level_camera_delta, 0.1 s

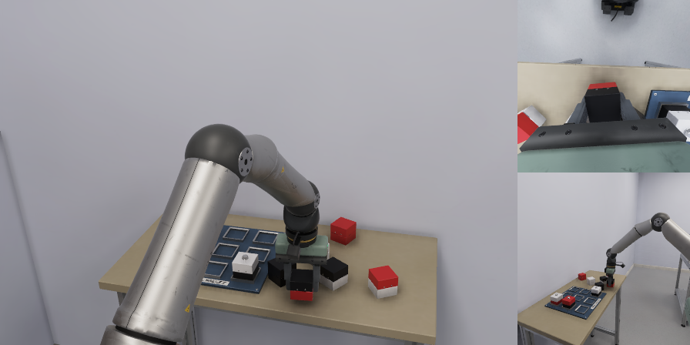R 68 736 1006, 0 100 2, -99 0 17, 50. Base. Camera 775, -2 41 91, 100 4 0

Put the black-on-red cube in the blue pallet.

R494459511500500500488 B500500500
